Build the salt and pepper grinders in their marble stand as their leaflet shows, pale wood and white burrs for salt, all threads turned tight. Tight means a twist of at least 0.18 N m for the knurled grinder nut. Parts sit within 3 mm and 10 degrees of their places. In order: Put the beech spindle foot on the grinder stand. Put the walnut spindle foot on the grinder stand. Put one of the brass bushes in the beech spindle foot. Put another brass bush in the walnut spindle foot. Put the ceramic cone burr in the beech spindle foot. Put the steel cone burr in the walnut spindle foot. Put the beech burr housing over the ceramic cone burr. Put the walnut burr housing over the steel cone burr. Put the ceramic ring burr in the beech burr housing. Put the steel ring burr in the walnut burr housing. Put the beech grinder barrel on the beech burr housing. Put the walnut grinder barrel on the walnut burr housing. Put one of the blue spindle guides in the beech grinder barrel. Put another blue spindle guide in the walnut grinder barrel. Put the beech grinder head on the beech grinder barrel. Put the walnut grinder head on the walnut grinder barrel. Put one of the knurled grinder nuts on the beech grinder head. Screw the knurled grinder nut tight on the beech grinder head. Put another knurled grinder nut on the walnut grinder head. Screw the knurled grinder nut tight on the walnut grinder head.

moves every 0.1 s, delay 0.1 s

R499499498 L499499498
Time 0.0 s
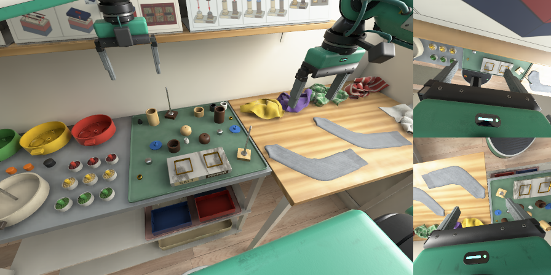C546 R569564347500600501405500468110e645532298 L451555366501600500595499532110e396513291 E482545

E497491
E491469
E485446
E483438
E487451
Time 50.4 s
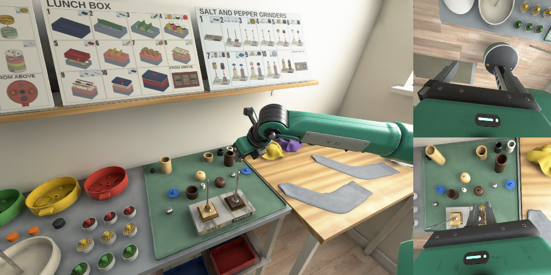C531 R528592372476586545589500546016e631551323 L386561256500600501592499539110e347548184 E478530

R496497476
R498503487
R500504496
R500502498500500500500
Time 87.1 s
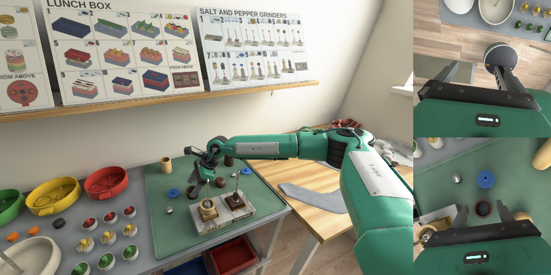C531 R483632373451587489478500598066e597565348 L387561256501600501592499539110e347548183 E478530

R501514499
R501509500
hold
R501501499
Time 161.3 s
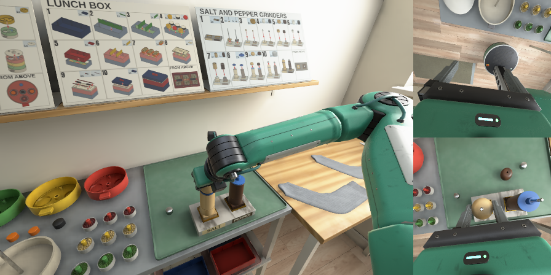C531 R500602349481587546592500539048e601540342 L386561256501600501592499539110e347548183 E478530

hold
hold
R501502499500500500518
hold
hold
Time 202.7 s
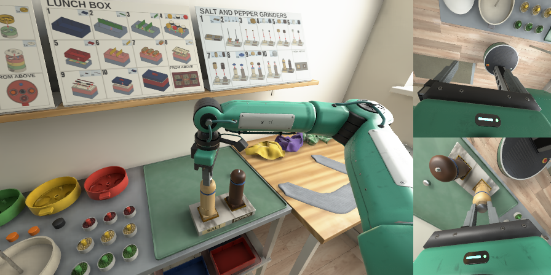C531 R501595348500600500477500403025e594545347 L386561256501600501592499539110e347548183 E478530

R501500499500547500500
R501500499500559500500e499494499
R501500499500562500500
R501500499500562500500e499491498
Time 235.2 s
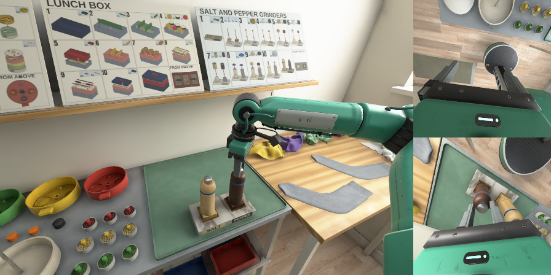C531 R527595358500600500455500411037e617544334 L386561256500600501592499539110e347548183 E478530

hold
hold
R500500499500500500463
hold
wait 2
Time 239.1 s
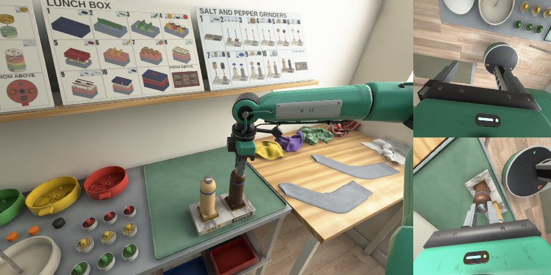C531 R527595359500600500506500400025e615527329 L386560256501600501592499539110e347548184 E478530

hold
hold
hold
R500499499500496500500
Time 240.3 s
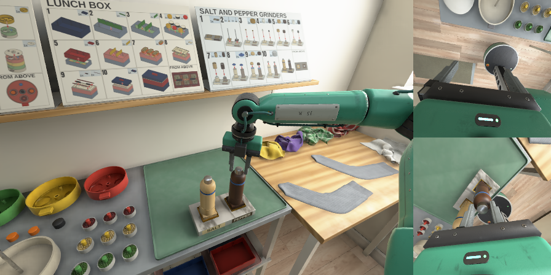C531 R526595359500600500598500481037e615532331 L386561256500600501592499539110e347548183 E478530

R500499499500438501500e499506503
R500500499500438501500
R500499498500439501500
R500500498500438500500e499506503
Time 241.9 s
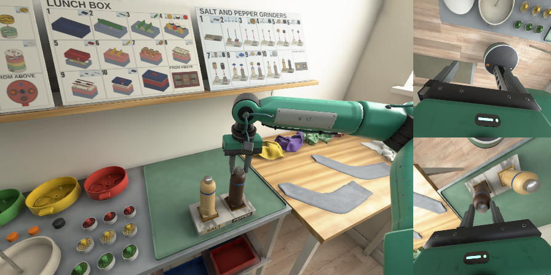C531 R526595358500600500402500479037e617543334 L386561256500600501592499539110e347548183 E478530

R501499500500438500500
R502499499500442500500e498504502
R501499499500463500500
hold
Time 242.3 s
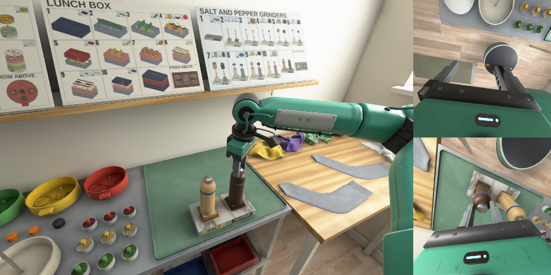C531 R527595358500600500450500413037e617544334 L386561256501600501592499539110e347548183 E478530

hold
R501499500500500500500
hold
hold
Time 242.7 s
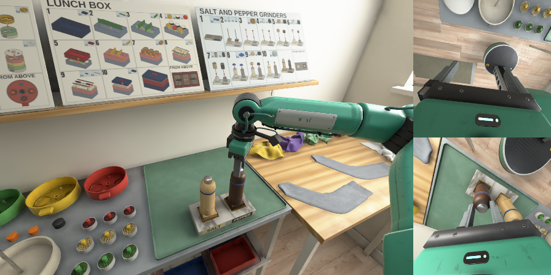C531 R527595358500600500455500411037e617544334 L386561256500600501592499539110e347548183 E478530

R501500499500500500463
hold
hold
hold
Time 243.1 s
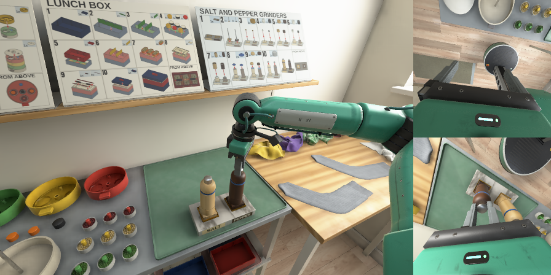C531 R527595358500600500455500411024e617544334 L386561256500600501592499539110e347548183 E478530

R501499499500504500500
R500500499500525500500
R500500498500547500500e498496500
R500500498500559500500
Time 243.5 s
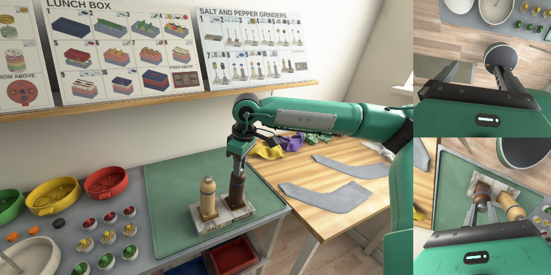C531 R526595358500600500428500431025e617544334 L386561256500600501592499539110e347548183 E478530

R500500499500562500500
R500500499500562500500e498494500
R500500499500562500500
R500500499500562499500
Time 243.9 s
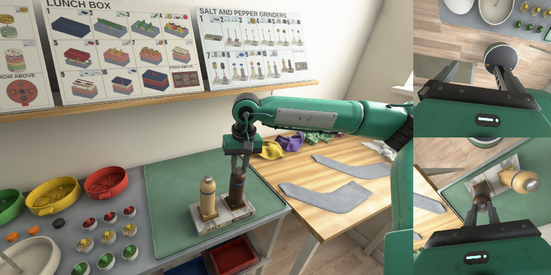C531 R526595358500600500400500501025e617542334 L386561256500600501592499539110e347548183 E478530

R500500499500562499500e498494500
R500500499500561500500
R500500499500562500500
R500500500500561499500e498493500
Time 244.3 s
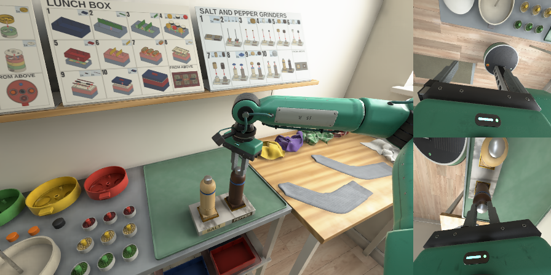C531 R526595358500600500437500578025e616540333 L386561256501600501592499539110e347548183 E478530

R500500500500562499500
R500500500500562500500e498492499
R501500500500562500500
R501500500500562500500
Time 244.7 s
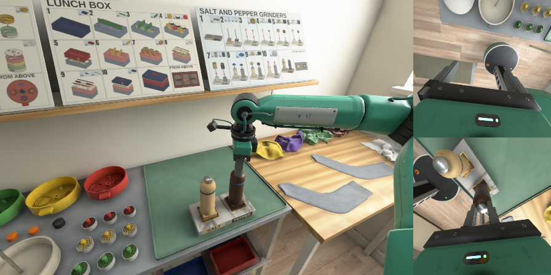C531 R526595359500600500531500595025e616537333 L386561256500600501592499539110e347548183 E478530

R501500500500562500500e498494499
R501500500500561500500
R501500500500562500500e497492499
R502500499500561500500
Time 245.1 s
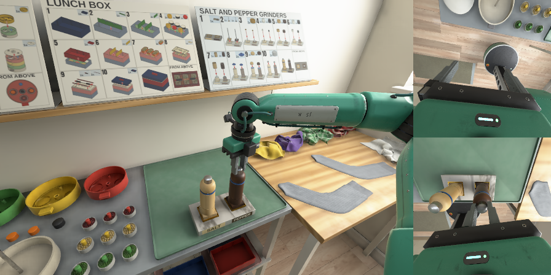C531 R526595359500600500589500546025e615535332 L386560256500600501592499539110e347548184 E478530

R502500499500562500500
R502500499500562500500e498492498
R501500499500562500500
R501500499500562500500
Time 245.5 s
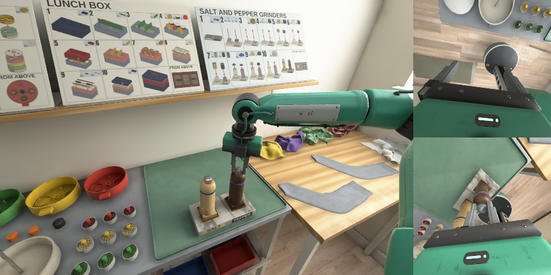C531 R526595359500600500592500460025e616533331 L386561256500600501592499539110e347548183 E478530

R501500499500561500500e498492498
R501500499500561500500
R501500499500558500500
R501500499500538500500
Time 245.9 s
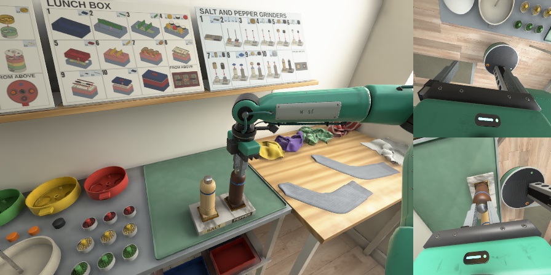C531 R527595359500600500519500402025e615529330 L386561256501600501592499539110e347548184 E478530

R501500499500515500500
hold
hold
R501500499500500500513
hold
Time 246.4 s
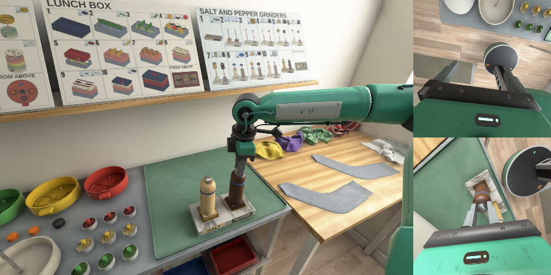C531 R527595359500600500505500400024e615528330 L386561256501600501592499539110e347548183 E478530

hold
hold
R501499499500496500500e498497500
R501499500500477500500e498500501
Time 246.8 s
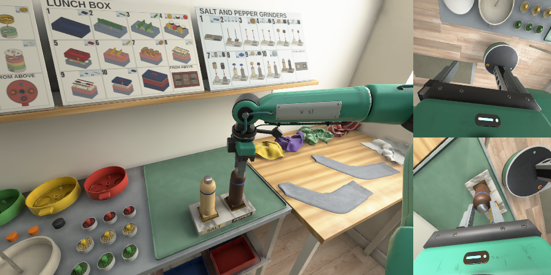C531 R527595358500600500505500400037e615528330 L386561256500600501592499539110e347548183 E478530

R500499500500456500500
R500500500500444500500
R500500500500442500500e500507504
R501499500500441500500
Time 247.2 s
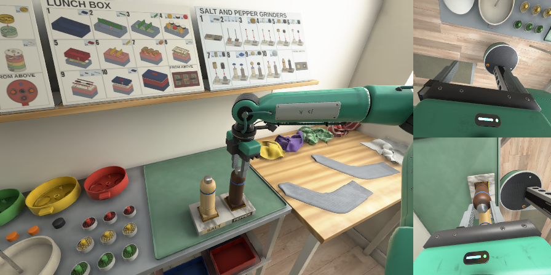C531 R526595359500600500554500416037e615530330 L386560256501600501592499539110e347548183 E478530

R500499499500441501500e500505502
R500499499500442501500
R500499499500442500500
R500499499500442500500e498506504
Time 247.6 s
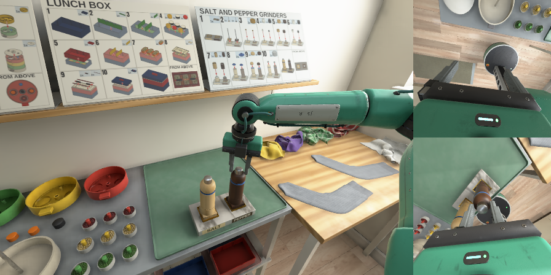C531 R526595359500600500599500485037e616533331 L386561256501600501592499539110e347548183 E478530

R500500499500442500500
R500499499500441500500
R500499499500442500500e500505502
R500499499500442501500
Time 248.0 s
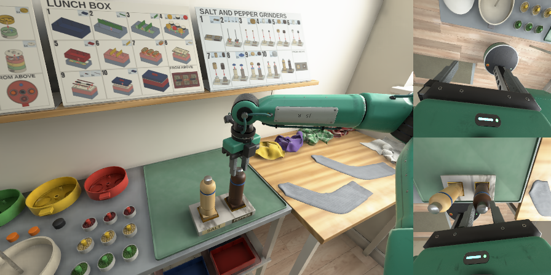C531 R526596359500600500570500571037e615536332 L386561256500600501592499539110e347548183 E478530

R500499498499442501500
R501499498499442500500e500505502
R501499499500441500500
R500499498500442500500e499503502
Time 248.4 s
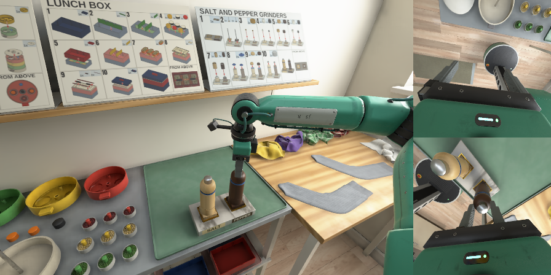C531 R526595359500600500505500600037e616538333 L386561256500600501592499539110e347548183 E478530

R501500498500441500500
R501499499500441501500
R501499499500445501500e500504501
R501500499500465500500
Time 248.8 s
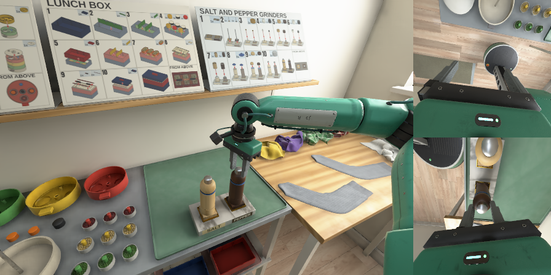C531 R526595358500600500429500570037e616541333 L386561256501600501592499539110e347548183 E478530

hold
hold
hold
R501499499500500500493
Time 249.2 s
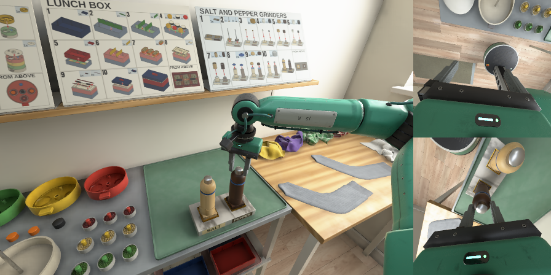C531 R526595358500600500411500545037e616541333 L386561256501600501592499539110e347548183 E478530

hold
hold
R501499499500500500493
hold
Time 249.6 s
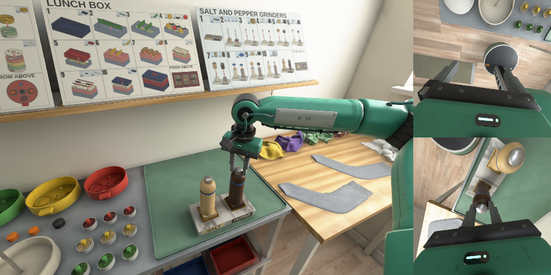C531 R526595358500600500411500545025e616541333 L386561256500600501592499539110e347548183 E478530

R500499499500500500493
hold
R500499499500500500493
R501499499500504500500
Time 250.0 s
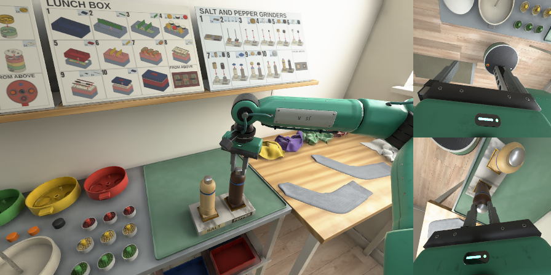C531 R526595358500600500411500545025e616541333 L386561256500600501592499539110e347548183 E478530

R501499499500522500500
R500500499500542500500
R500500499500552500500e498495500
R500500499500554500500
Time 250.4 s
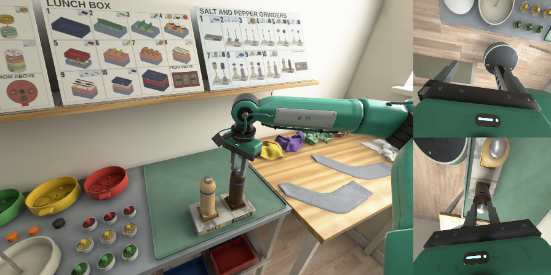C531 R526595358500600500435500576025e616541333 L386561256500600501592499539110e347548183 E478530

R500500500500554500500e498493499
R500500500500555500500
R501500500500555500500
R501500500500555500500e500495499
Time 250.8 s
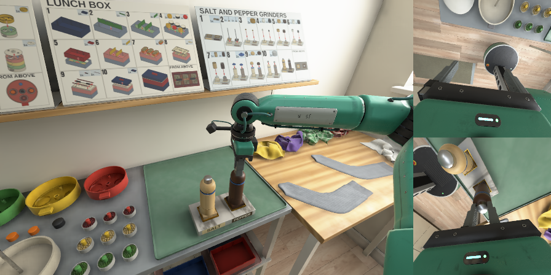C531 R526595359500600500508500600025e616538333 L386560256500600501592499539110e347548184 E478530

R501500500500555500500
R501500500500555500500
R501500500500555500500e498494499
R501500500500555500500
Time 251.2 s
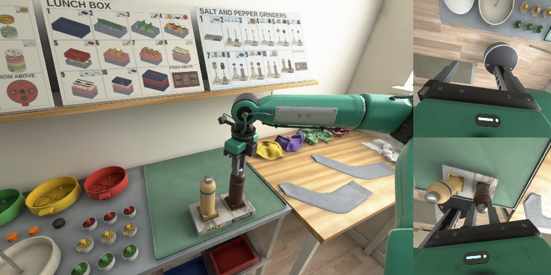C531 R526595359500600500576500566025e616536332 L386561256500600501592499539110e347548183 E478530

R501500499500555499500
R501500499500555499500e498493499
R501500499500555500500
R501500499501552500500
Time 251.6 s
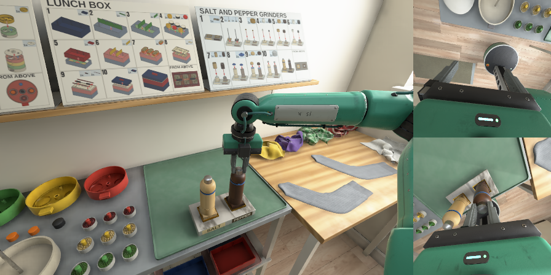C531 R526595359500600500600500493026e615533332 L386560256501600501592499539110e347548183 E478530

R501500499500534500500
hold
R501499499500503500500
hold
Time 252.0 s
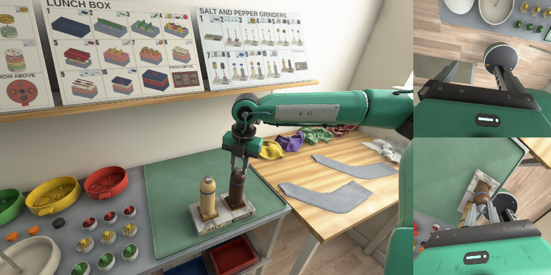C531 R526595359500600500590500456025e615532331 L386560256500600501592499539110e347548183 E478530

hold
hold
R501499499500516500500e497494500
R501499499500528500500
R501499499500523500500
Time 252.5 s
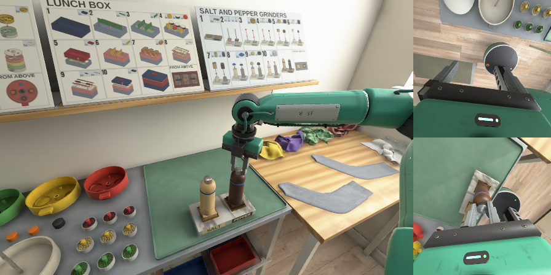C531 R526596359500600500583500444026e615532331 L386561256500600501592499539110e347548183 E478530

hold
hold
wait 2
R500499499500500500517
hold
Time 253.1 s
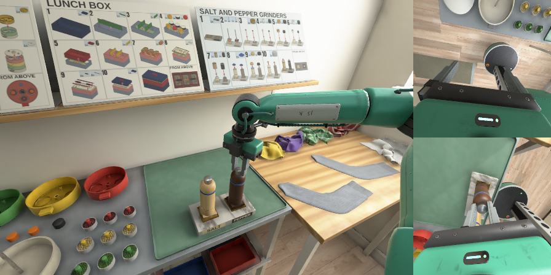C531 R526596359500600500575500433025e615531330 L386561256501600501592499539110e347548183 E478530

hold
hold
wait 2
R501490499
R501479499
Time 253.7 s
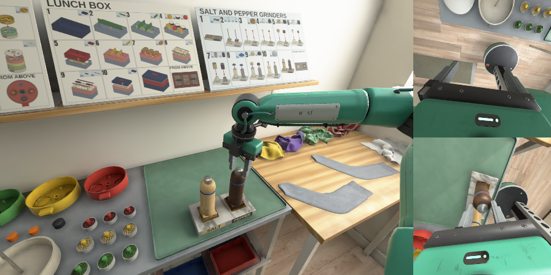C531 R526595359500600500575500433042e615531330 L386561256500600501592499539110e347548183 E478530

R505470501
R513466504
R527466510
R538470515e520502483
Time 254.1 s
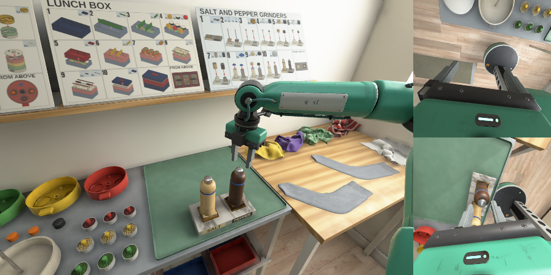C531 R529585360500600500575500433042e617529328 L386561256501600501592499539110e347548183 E478530

R541476516
R536482514
R526488510
R516492506
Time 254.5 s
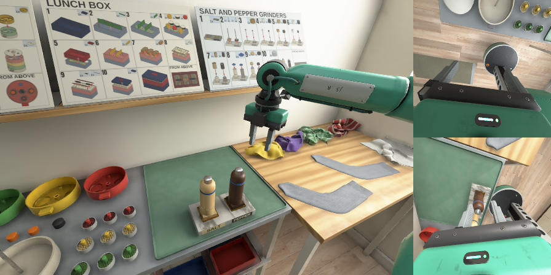C531 R543574366499600500575500433042e625531322 L386560256500600501592499539110e346548183 E478530

R508496502
R502498500
hold
hold
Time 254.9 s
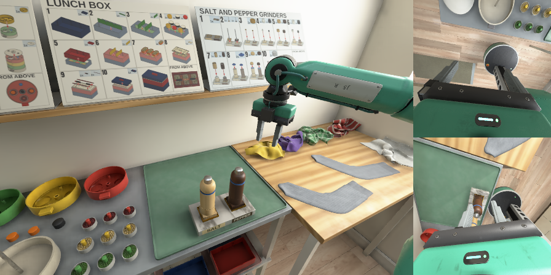C531 R548572368500600500575500433042e627533321 L386561256500600501592499539110e347548183 E478530

hold
hold
hold
hold
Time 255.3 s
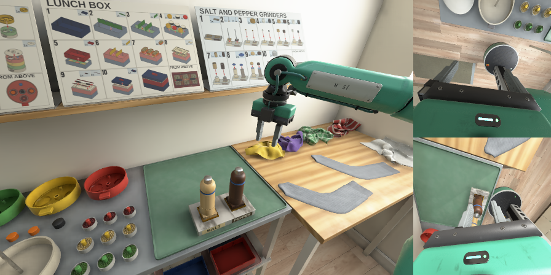C531 R548572368500600500575500433042e627532321 L386561256500600501592499539110e347548183 E478530

hold
hold
hold
hold
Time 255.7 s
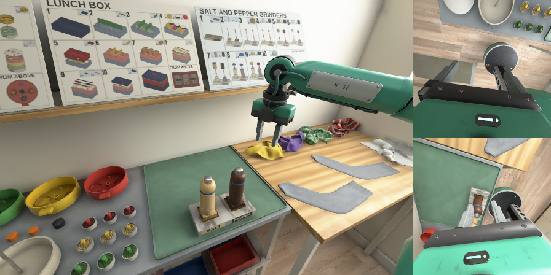C531 R548572368500600500575500433042e627532321 L386561256500600501592499539110e347548183 E478530

done
